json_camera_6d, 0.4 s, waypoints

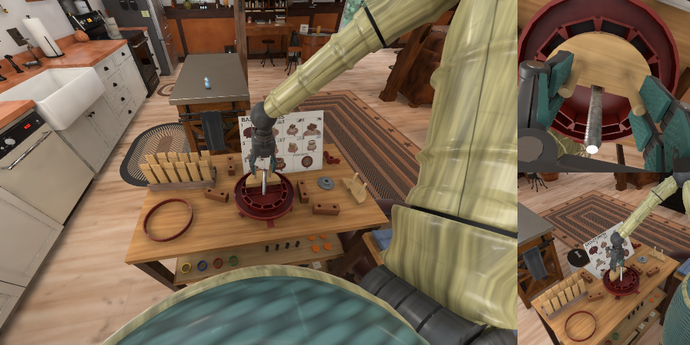R 16 -22 749, 0 69 73, 99 -11 10, 68. Base. Camera 703, 0 -69 -72
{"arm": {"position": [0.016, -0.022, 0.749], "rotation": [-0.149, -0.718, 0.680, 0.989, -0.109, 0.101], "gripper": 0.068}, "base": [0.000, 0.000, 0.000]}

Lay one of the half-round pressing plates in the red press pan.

{"arm": {"position": [0.017, -0.019, 0.747], "rotation": [-0.158, -0.717, 0.679, 0.987, -0.116, 0.108], "gripper": 0.059}, "base": [0.000, 0.000, -0.001]}
